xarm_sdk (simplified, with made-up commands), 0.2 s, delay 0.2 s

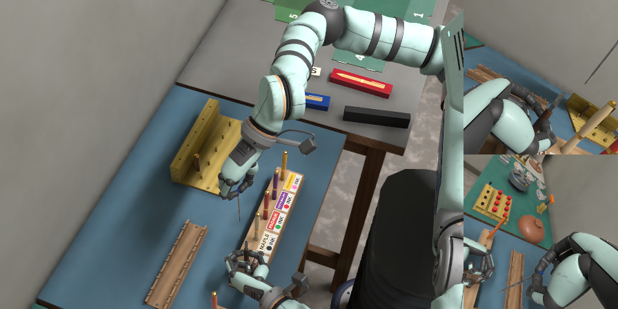R 468 161 1086, 3 2 -100, 61 79 3, 0, tips 15 31 90, 16 44 92, 5 38 54. L 443 182 928, 23 -95 -20, -97 -25 5, 0, tips 15 -29 90, 16 -47 91, 6 -37 54. Base. Camera 319 777 1999, 15 -60 -78, -97 -24 0
right.set_servo_cartesian([467.6, 161.4, 1085.7, 178.1, 0.6, 142.1])
right.set_gripper_position(0)
right.move_thumb(14.9, 30.9, 90.4)
right.move_index(16.2, 44.0, 91.8)
right.move_middle(5.5, 37.6, 54.3)
left.set_servo_cartesian([443.0, 182.4, 927.6, 166.3, -78.2, -62.3])
left.set_gripper_position(2)
left.move_thumb(15.3, -29.0, 89.8)
left.move_index(16.2, -47.0, 91.1)
left.move_middle(5.6, -36.7, 54.3)
base.move(0.0, 0.0, 0.0)

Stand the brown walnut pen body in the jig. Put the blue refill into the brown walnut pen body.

right.set_gripper_position(1)
right.move_thumb(15.5, 34.6, 89.0)
right.move_index(16.8, 40.2, 89.7)
right.move_middle(5.5, 37.7, 54.2)
left.set_servo_cartesian([442.4, 185.4, 923.7, 173.3, -78.5, -69.2])
left.set_gripper_position(0)
left.move_thumb(15.5, -31.8, 88.7)
left.move_index(16.5, -44.2, 89.8)
left.move_middle(5.6, -36.7, 54.2)
